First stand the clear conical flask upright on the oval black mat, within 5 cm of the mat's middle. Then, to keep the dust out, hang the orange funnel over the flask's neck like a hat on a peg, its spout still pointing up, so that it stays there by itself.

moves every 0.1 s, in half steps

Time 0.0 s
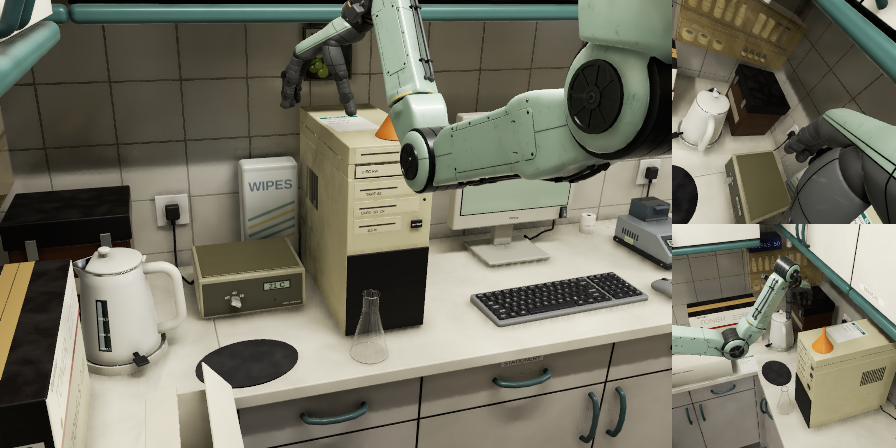C522 R493556546500600500412500548115t519487648i527625649m505626650r484626645e542565485

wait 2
Ri501500500m501500500r500488501
Ri502500500m502500500r500451492
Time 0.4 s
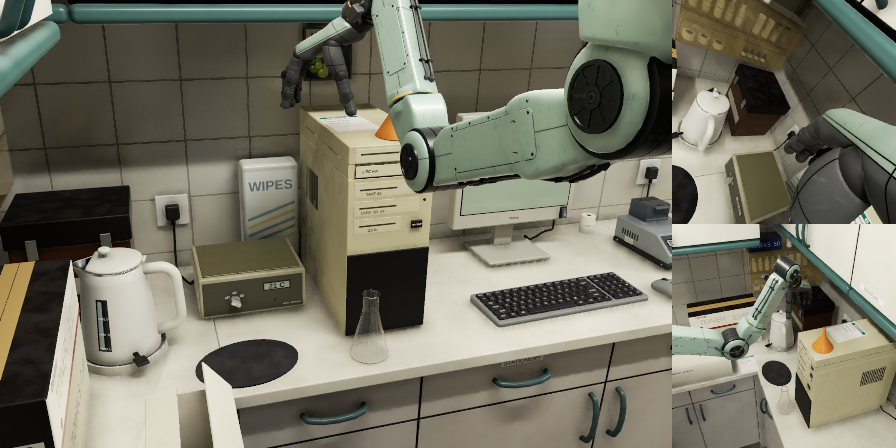C522 R493556546500600500412500548115t519487648i528625649m505626650r484623646e542565485

Ri503500500m502500500r502430465
Rm502500500r503443438
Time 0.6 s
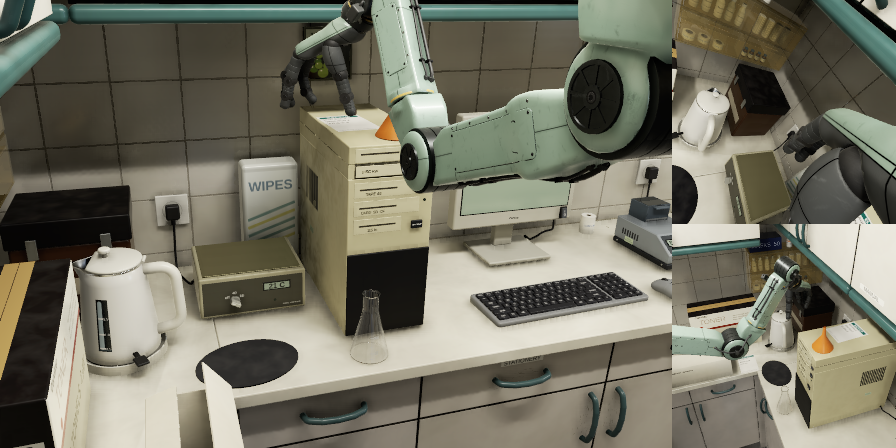C522 R493556546500600500412500548115t519487648i529625649m507626650r483574634e542565485

Rr503475446
hold
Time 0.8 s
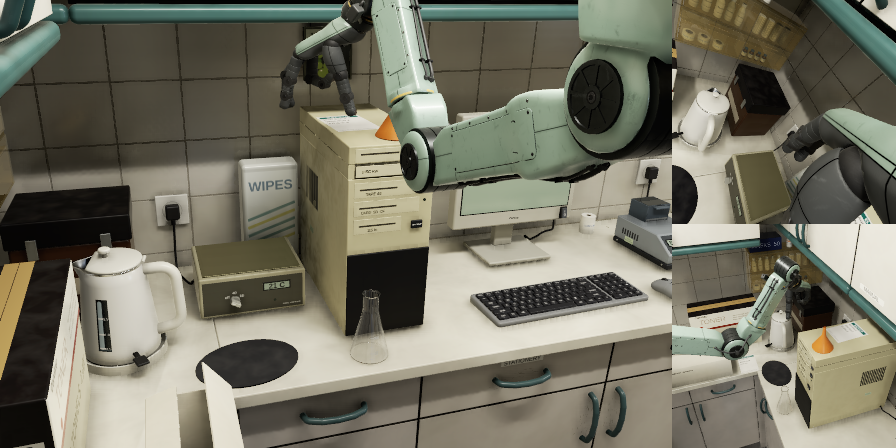C522 R493556546500600500412500548115t519487647i530625649m508626650r487549588e542565485

Rr500500492
Ri500499500
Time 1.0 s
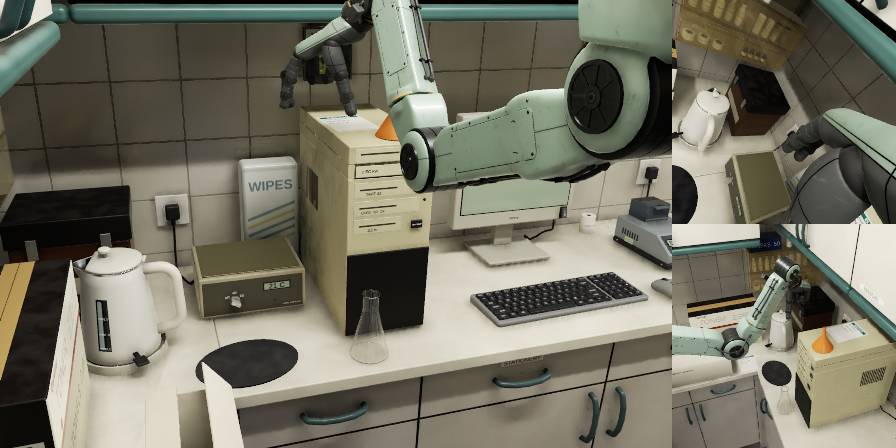C522 R493556546500600500412500548115t519487647i530625649m508626650r486549580e542565485

R500510496t500504501i500494501m500496500
R498526490t500505501m500495500
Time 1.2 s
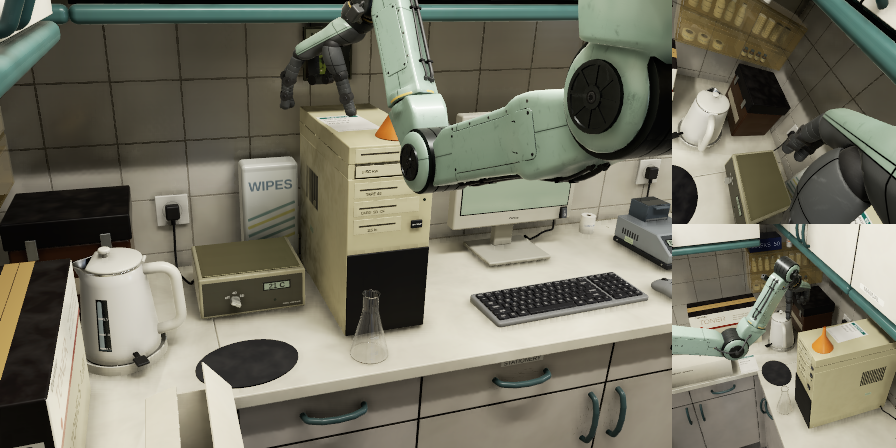C522 R493556546500600500412500548115t520488648i530622650m508625650r486549580e542566485

R497550482504496502500i500494500m500495500
R501572472506490502500t500505500i500496500m500495500
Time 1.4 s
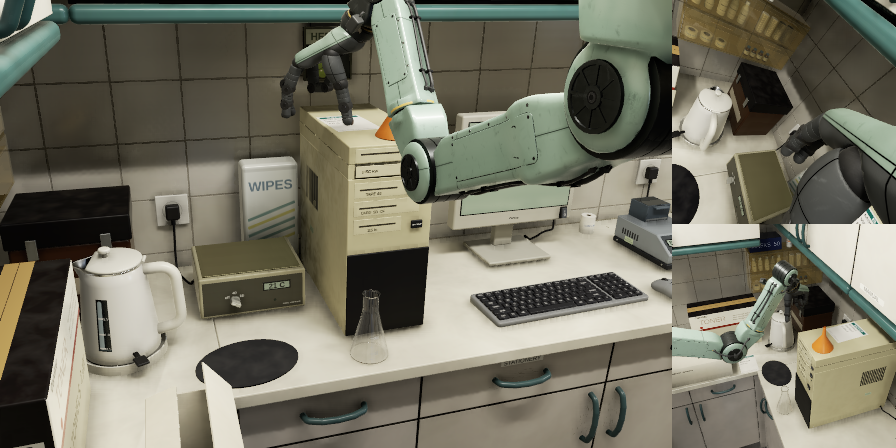C522 R493561544499600502411498546109t520492649i530618650m508621650r486549580e542571482

R507586464510482502500t500506500i500496500m500495500
R513592460516474503500t500505500i500497500m500495500
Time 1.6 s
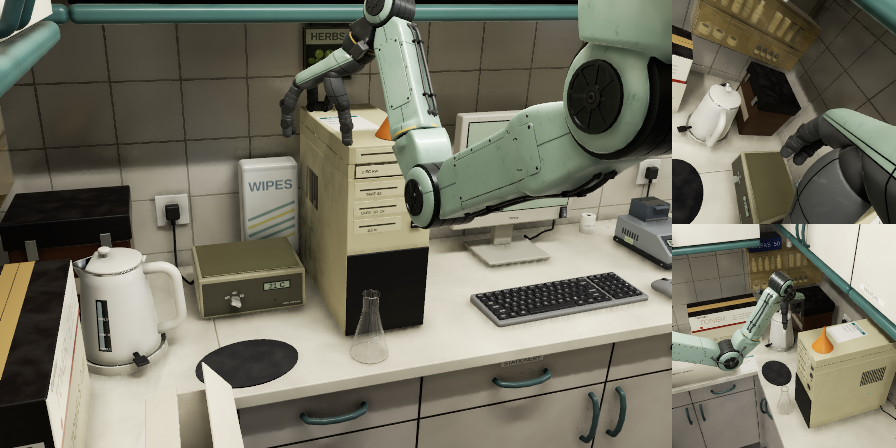C522 R494571541498600505409496541102t520496649i530616650m508618650r486549580e544580477

R523596455518470503500t500505500i500495500m500495500
R529596453516468501500t500505500m500495500
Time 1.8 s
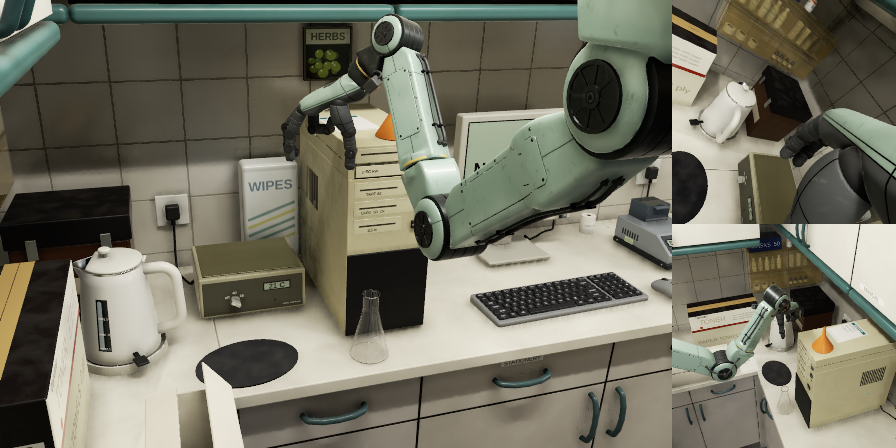C522 R496581536496599513405492529096t520498649i530613650m508615650r486549580e548590470

R535596457516466499500t500505500i501495500m500495500
R539598465514466498500t500504500m500495500
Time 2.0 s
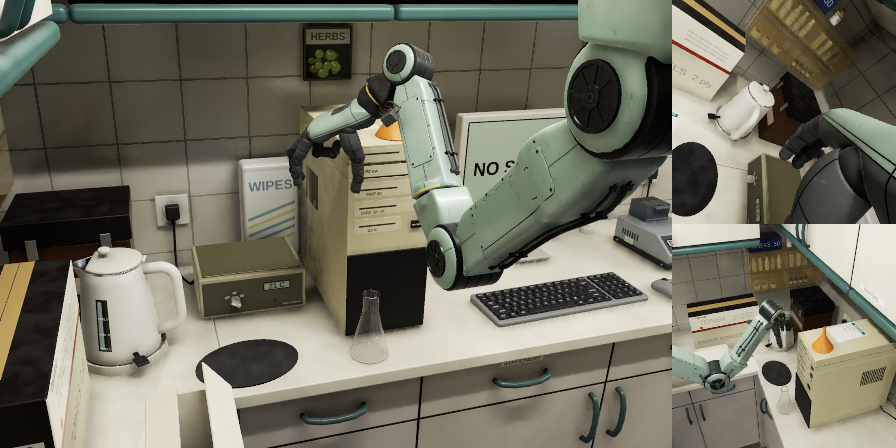C522 R499592532494598519402491516090t520502649i531610650m508611650r486549580e553598463

R543596475510466496500t500505500i500495500m500495500
R550594484508464496500t500501500i499500500m501500500
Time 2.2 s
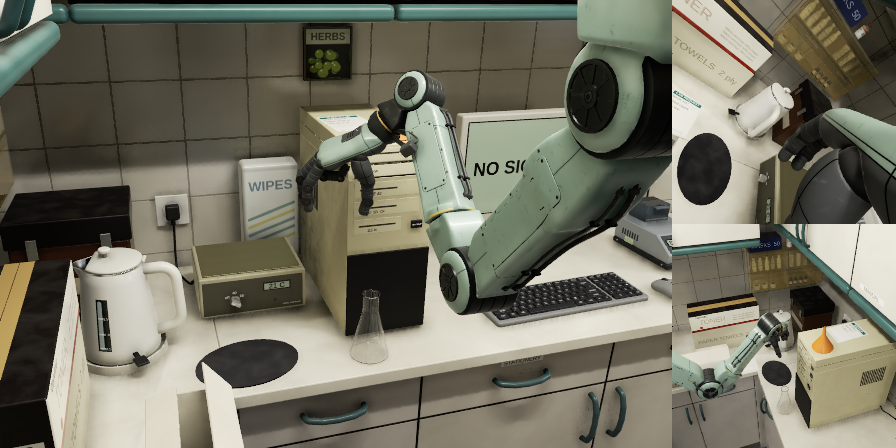C522 R504603529493597522400492503084t520504649i531607650m508608650r486549580e557604457

R552594494508464494500t500512500i499494500m500495499r500500498
R554592502506464492500t500502500i500498500m500498500r500499500
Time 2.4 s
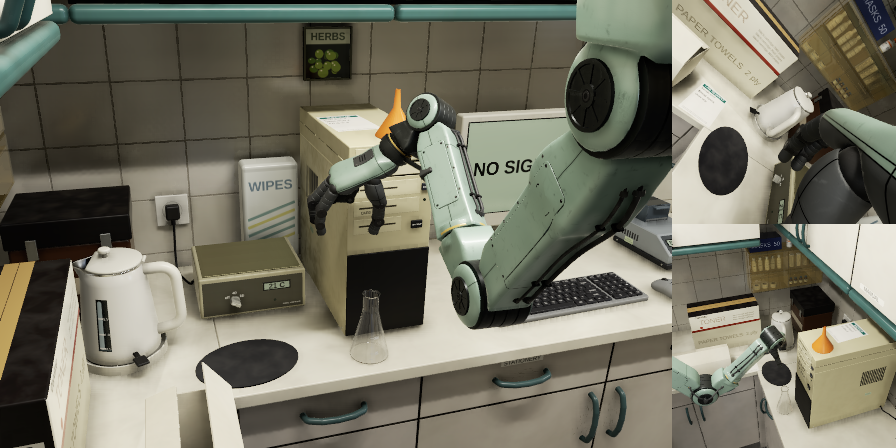C522 R510613528491597524401494489080t520507649i530606650m508607650r486549579e561607454

R554590506504466492500t500503500i501495500m500495500r500500501
R554592508502468492500t500502500i501495500m500495501r500500501
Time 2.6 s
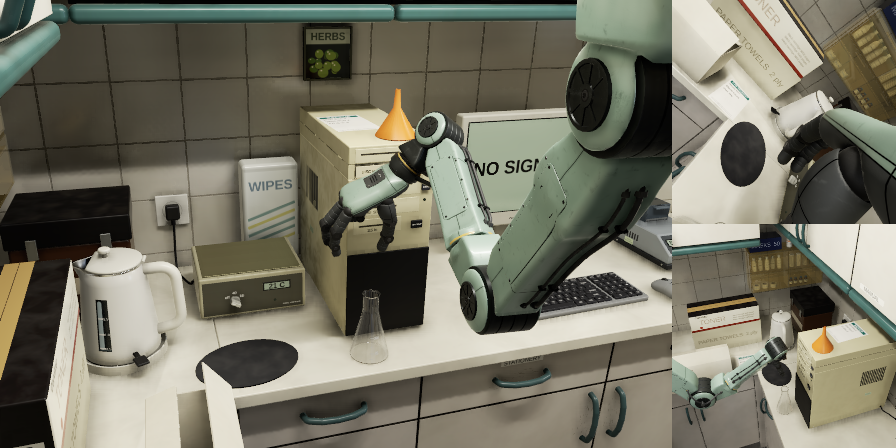C522 R516623529491596525403497476075t520510649i531603650m508605650r487548580e564609453

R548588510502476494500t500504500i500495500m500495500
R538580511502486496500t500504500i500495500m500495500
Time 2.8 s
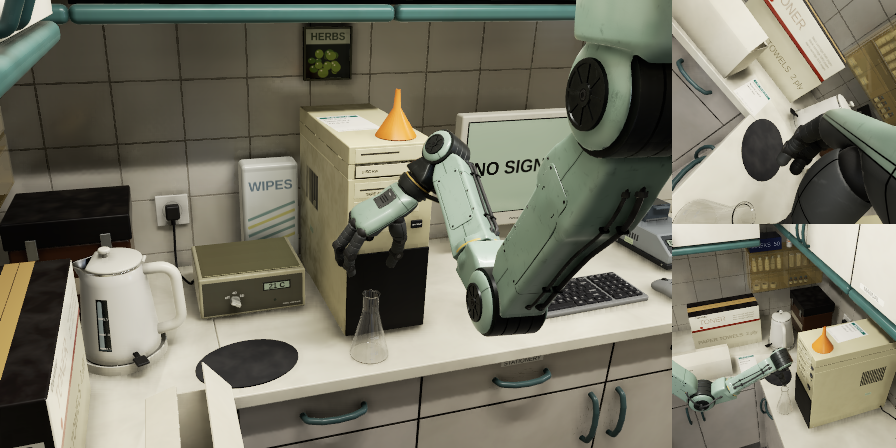C522 R521633530490597524406499466069t520512649i531599650m508601650r486548580e566609452

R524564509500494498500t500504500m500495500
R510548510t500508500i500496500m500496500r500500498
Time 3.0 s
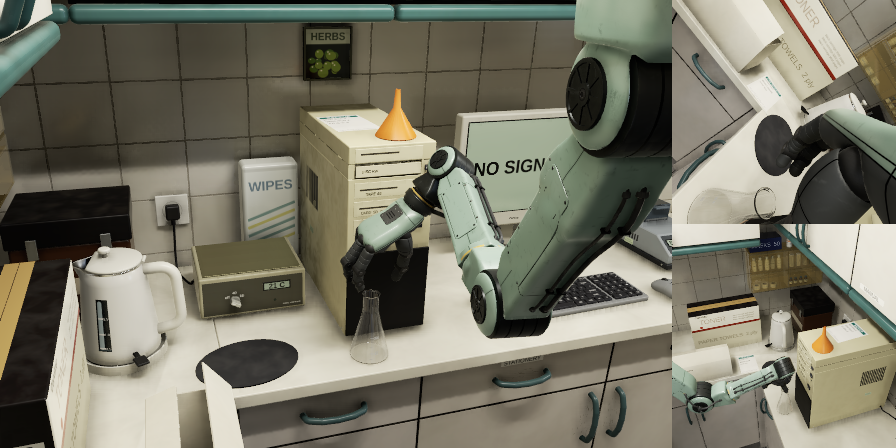C522 R524641531490597524407499463064t520514649i531597650m508598650r486548580e567610452

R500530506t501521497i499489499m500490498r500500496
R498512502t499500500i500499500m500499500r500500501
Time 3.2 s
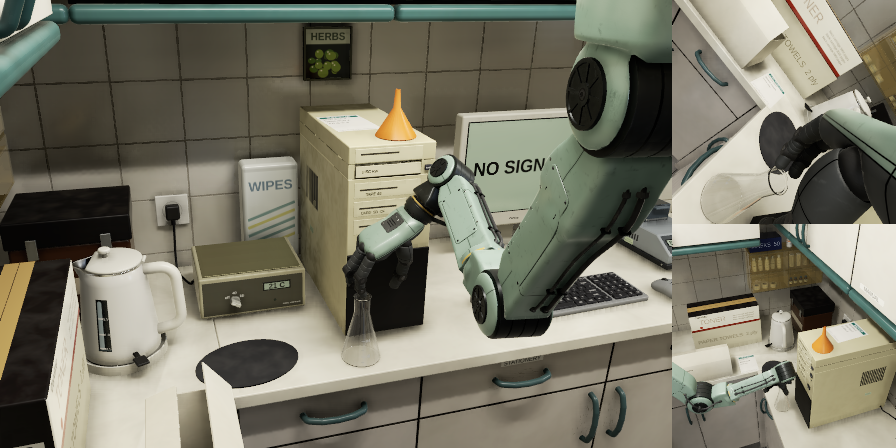C522 R524645532490597524407499463051t520523648i531592650m508594649r486548578e567610452

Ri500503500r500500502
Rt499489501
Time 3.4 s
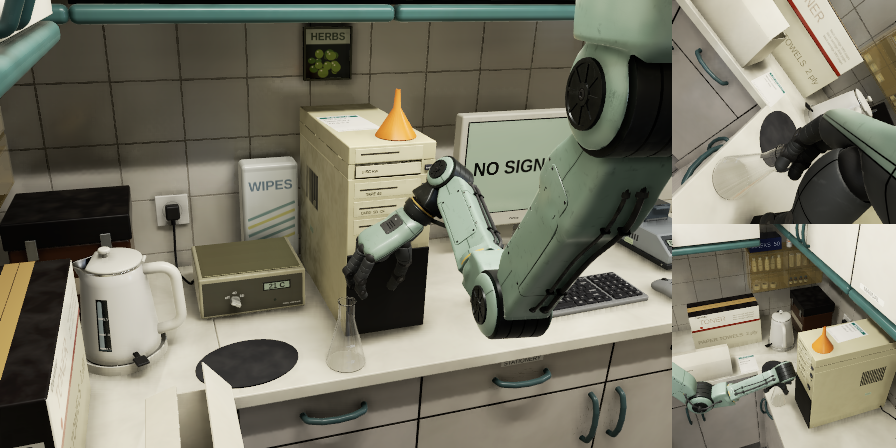C522 R524645532490597524407500463054t519521648i531593650m508594650r486548579e567610452

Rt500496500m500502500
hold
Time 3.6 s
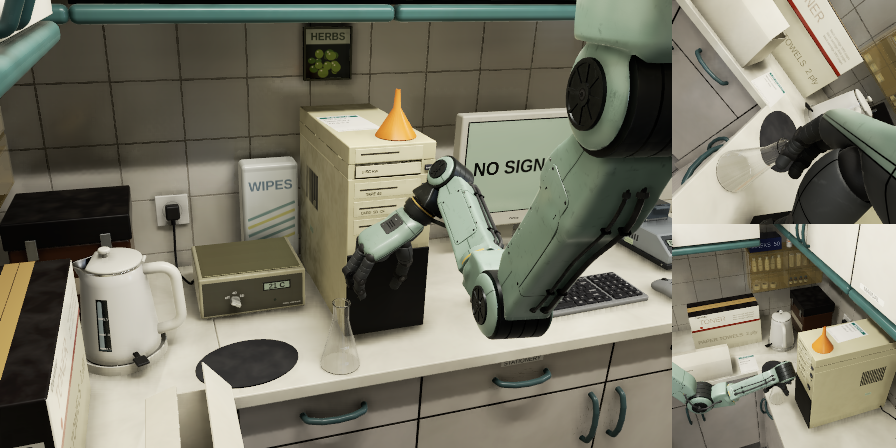C522 R524645532490597524407500463059t519517649i531595650m508595650r486548580e567610452

R500500500
R500498498
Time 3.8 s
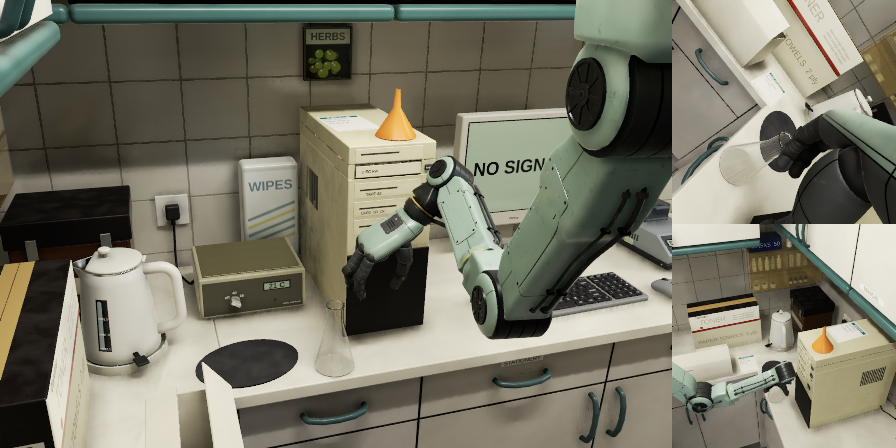C522 R524645532490597524407500463060t519517649i531595650m508596650r486548580e567610452

R494488490
R483476483
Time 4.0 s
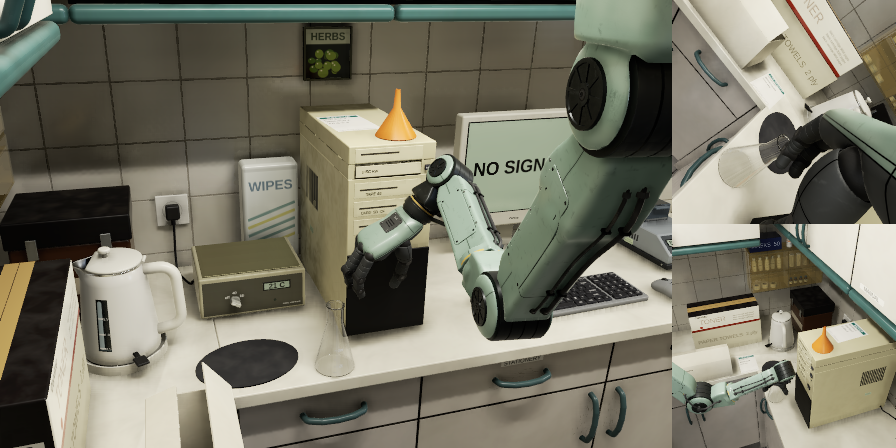C522 R523643531490597524407500464060t519517649i531595650m508596650r486548580e567610451

R465472473
R451478466
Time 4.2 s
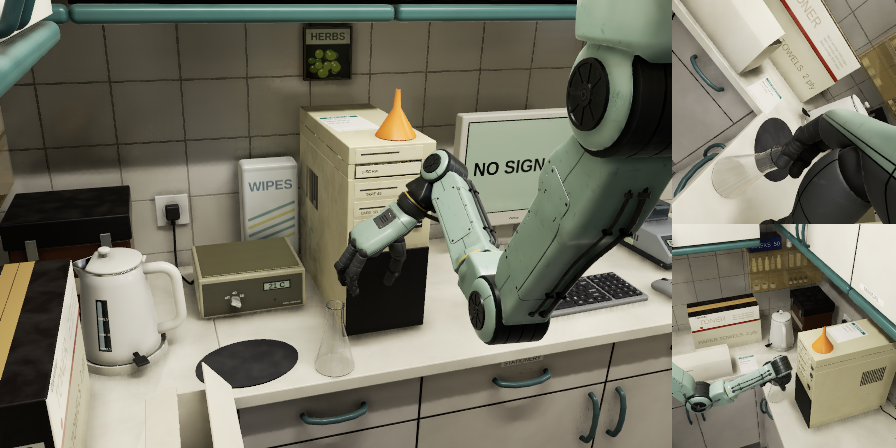C522 R519640527490597524407500463060t519517649i531595650m508596650r486548580e566611450

R441496464
R437514466
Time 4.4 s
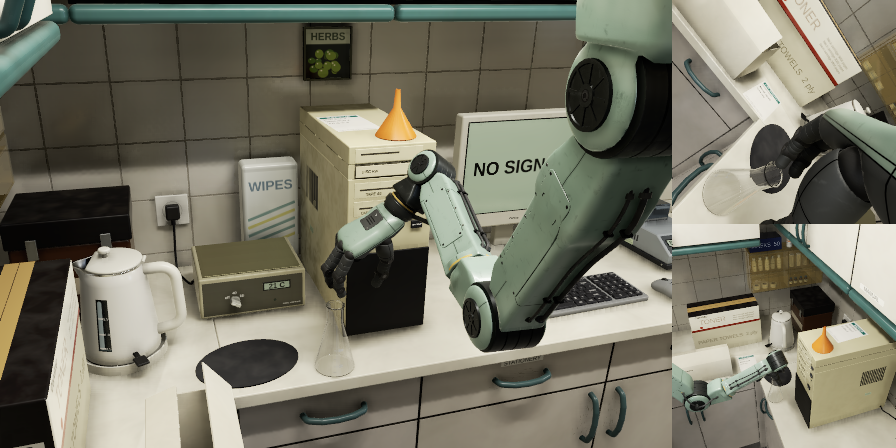C522 R512640523491597524407500464060t519517649i531595650m508596650r486548580e563612447

R445522474
R459520481
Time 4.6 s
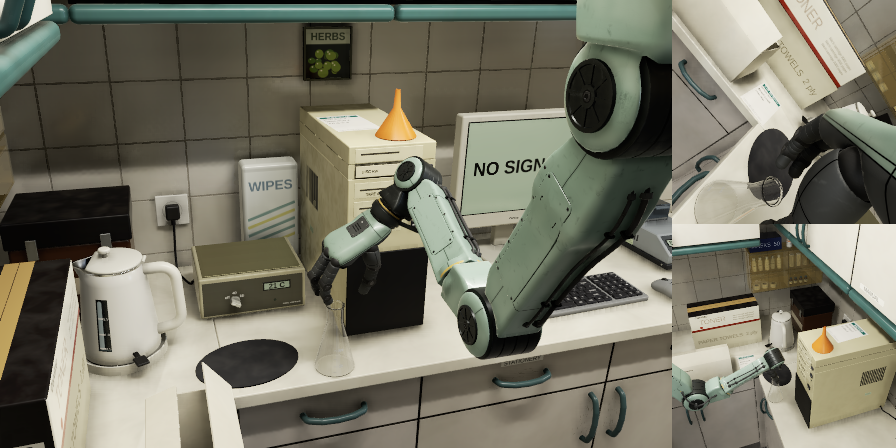C522 R507643521491597524407500464060t519517649i531595650m508596650r486548580e561613445

R478512491
hold
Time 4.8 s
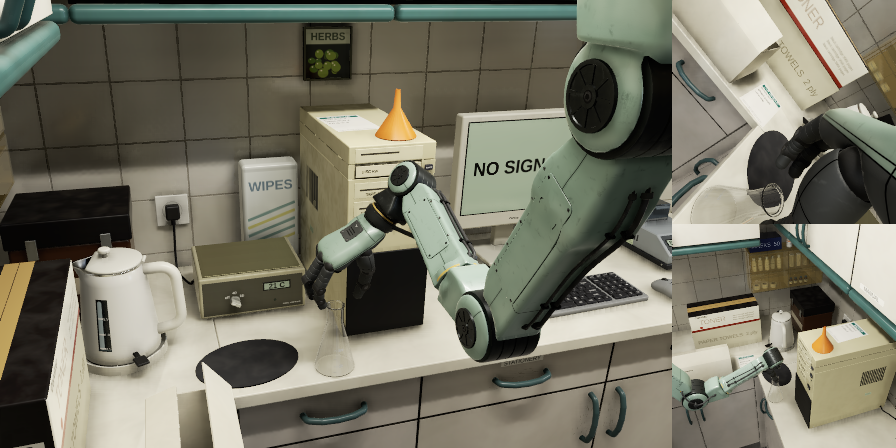C522 R505644520491597524407500464060t519517649i531595650m508596650r486548580e560613444

hold
hold
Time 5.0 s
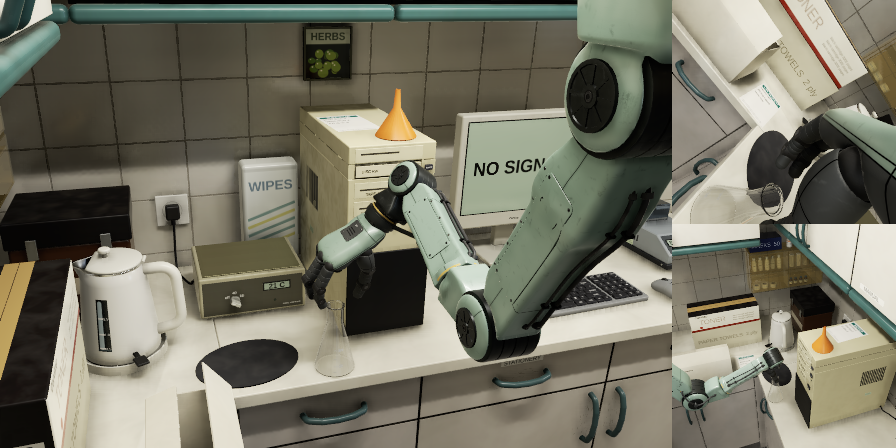C522 R505644520490597524407500464060t519517649i531595650m508596650r486548580e560613444

R498516502
R496530506t500501500i500499500m500499500
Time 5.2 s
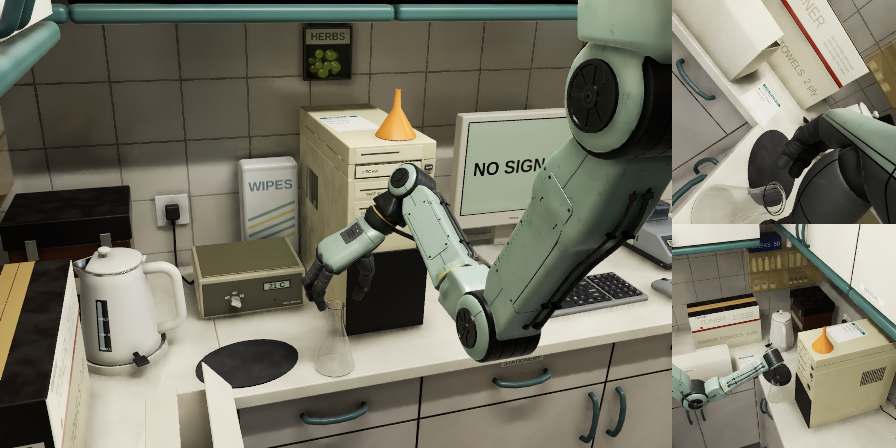C522 R505646520490597524407500463060t519517649i531595650m508596650r486548580e560613444

R494536508
R494534508t500502500
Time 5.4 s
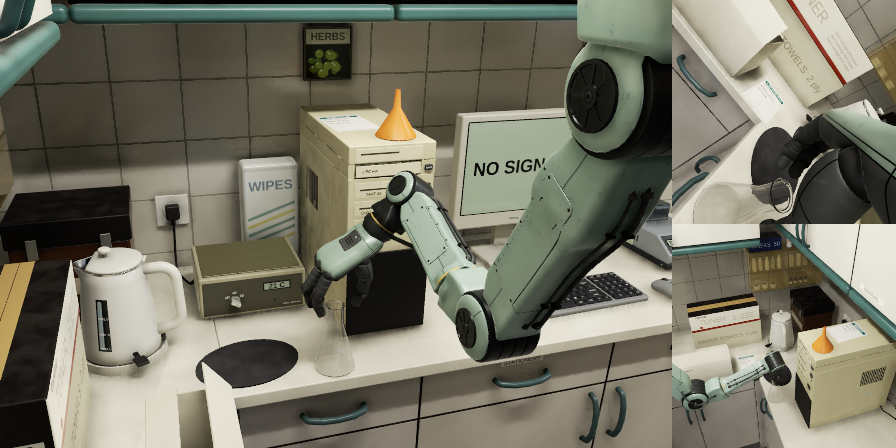C522 R504650521490597524407500463058t519517648i531595650m508595650r486548580e560613444

R496528506t500501500
R498520504t501510499i500495499m500496499r500500499
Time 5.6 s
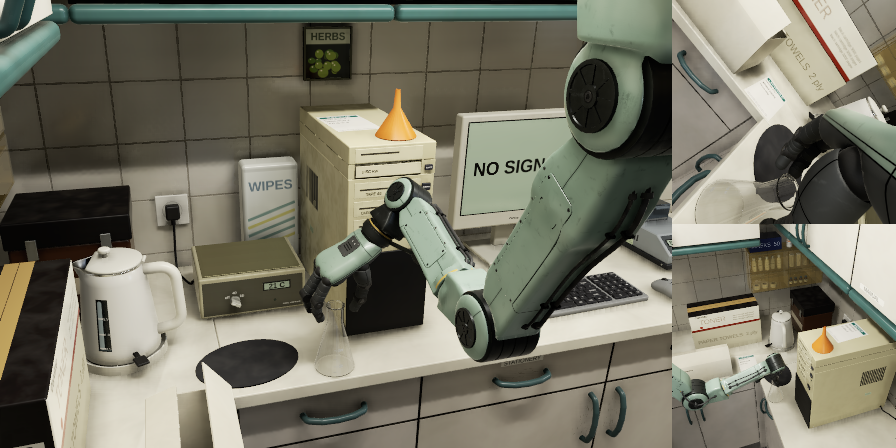C522 R504653522490597524407500463057t519518648i531594650m508595650r486548580e560613444

R500510504t500501500i500499500m500499500r501500500
Rt500503500i500498500m500498500r501500500
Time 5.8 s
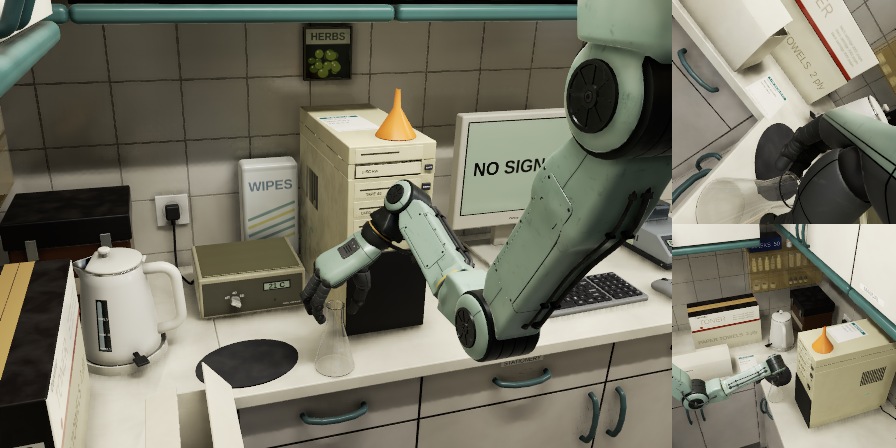C522 R504654523490597524407500463051t520522648i531592650m508593649r487548579e560613444

R500500500t500497501m500499501r500500501
Rr499500500
Rt500501500
Rt500505500i500496500m500496500
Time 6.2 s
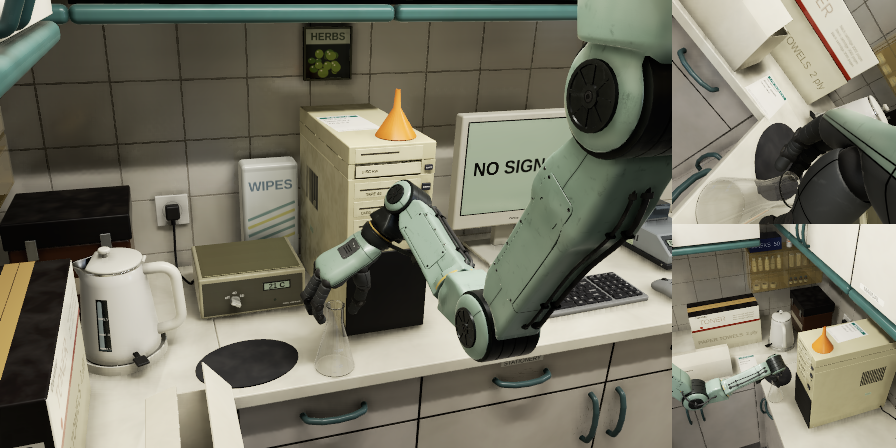C522 R504654522490597524407500463052t520521649i531591650m508592650r486548580e560613444

Rt500509500i500492501m500493500
Rt500510500i500490500m500490500
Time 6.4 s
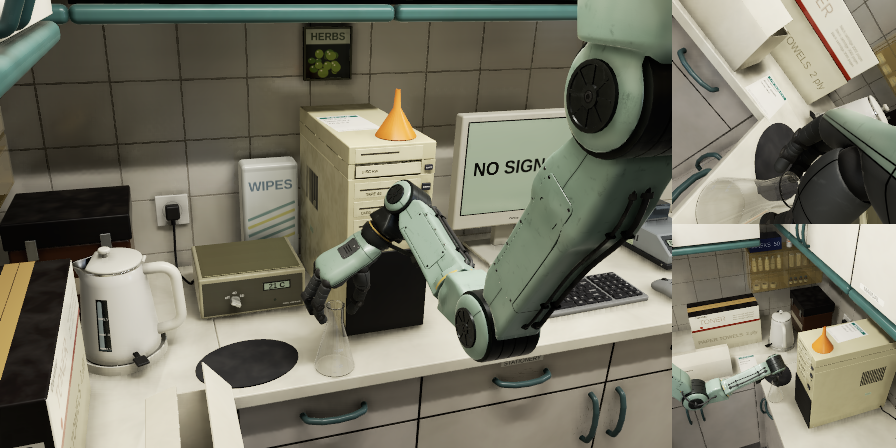C522 R504654522490597524407500463043t520525649i531588650m508588650r486548580e560613444

Rt500510500i500489500m500489500
Rt500504500i500495500m500494500
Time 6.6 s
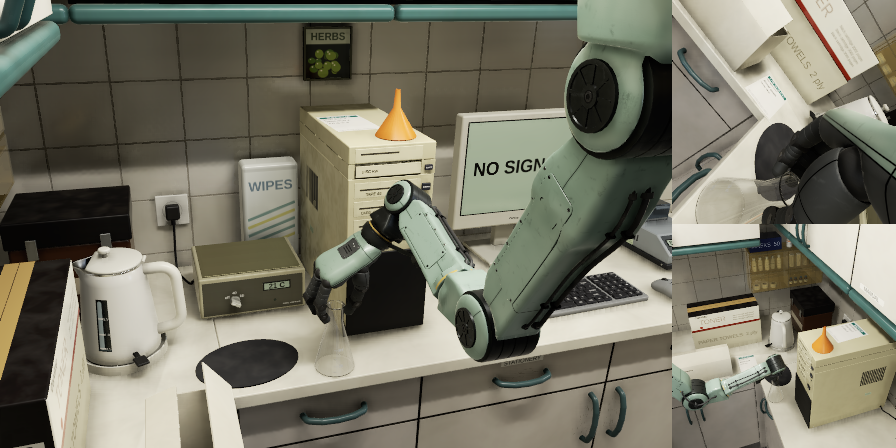C522 R504654522490597524407500463031t520531649i531581650m508581650r486548580e560613444

Rt500499500i500499500m500499500
Rt500505498i499498499m500499499r500500499
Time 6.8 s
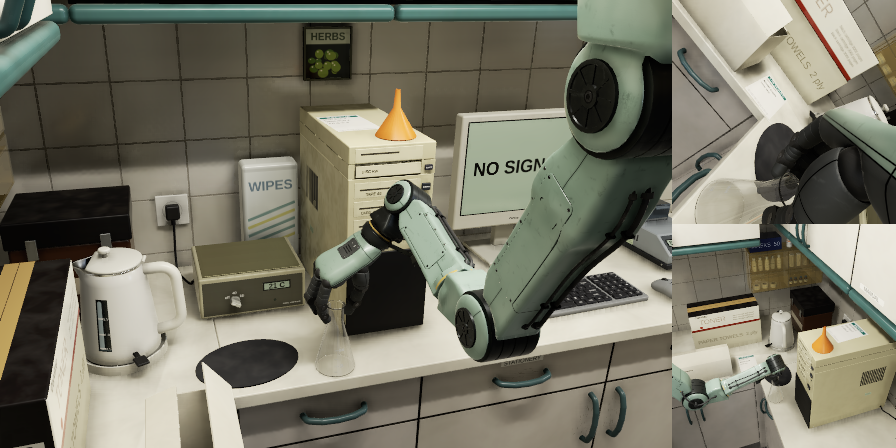C522 R504654522490597524407500463031t519530649i531581650m508580650r486548580e560613444

Rt501511497i499495498m500496498r500500496
Rt501514497i499494499m500494498
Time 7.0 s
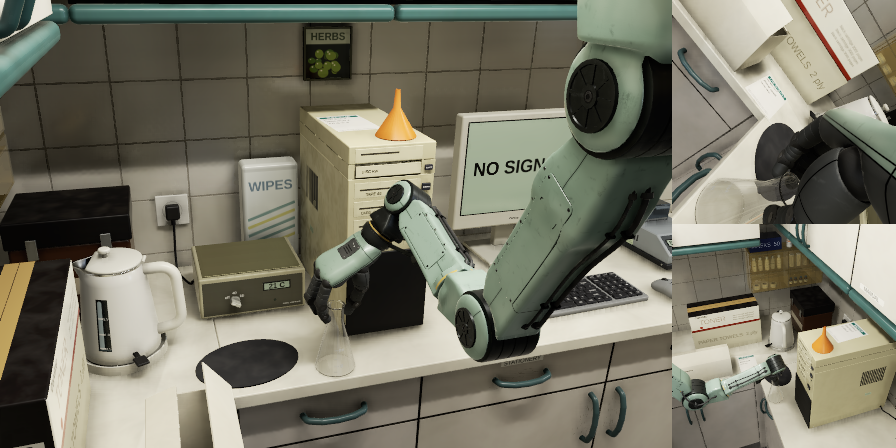C522 R504654522490597524407500463029t520532648i530581650m508580650r486548577e560613444

Rt501512497i499494498r500500496
Rt501512497i499493498r500500497
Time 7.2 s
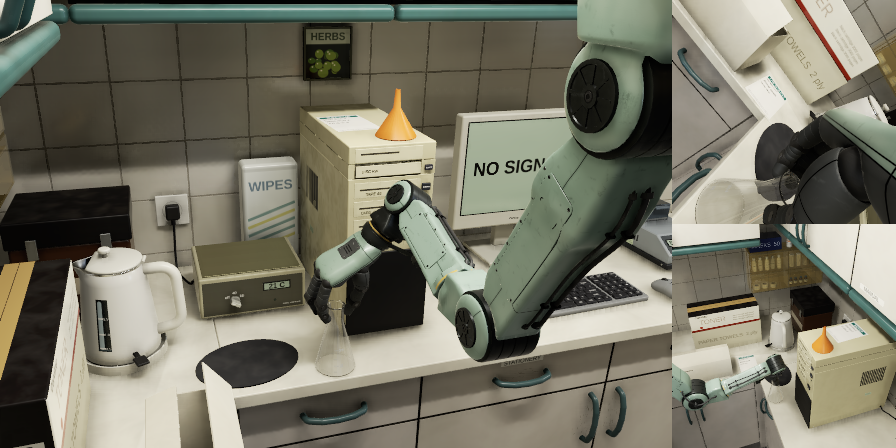C522 R504654522490597524407500463028t520533648i530581650m508580650r486548575e560613444

Rr500500497
Rr500501497
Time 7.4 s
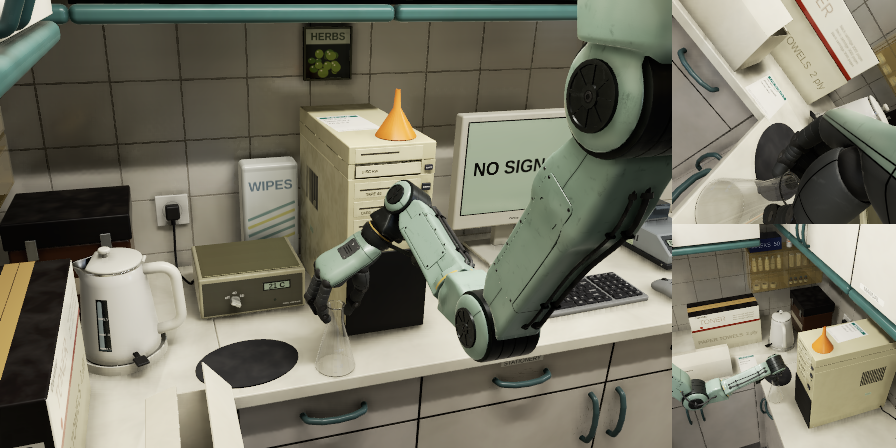C522 R504654522490597524407500463028t520533648i530581650m508580650r486549573e560613444

hold
R500498500r500501497
